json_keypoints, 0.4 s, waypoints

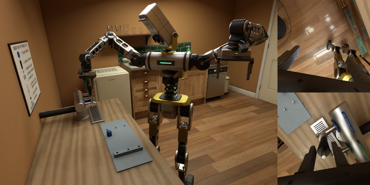R 272 -517 270, 0 0 -100, 41 -91 0, 37. L 331 374 423, 0 0 -100, 0 -100 0, 110. Base. Camera 1198 307 641, -85 -40 -34, -41 91 -5
{"right": {"points": [272.6, -517.4, 390.5, 260.5, -491.1, 270.6, 284.2, -543.2, 270.4]}, "left": {"points": [330.8, 373.7, 543.0, 330.8, 308.7, 423.0, 330.7, 438.7, 423.0]}, "base": [0.0, 0.0, 0.000]}

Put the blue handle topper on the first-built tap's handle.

{"right": {"points": [273.4, -495.0, 440.5, 245.4, -488.4, 320.5, 301.1, -501.2, 320.4]}, "left": {"points": [330.8, 373.7, 542.9, 330.8, 308.6, 422.9, 330.7, 438.6, 422.8]}}
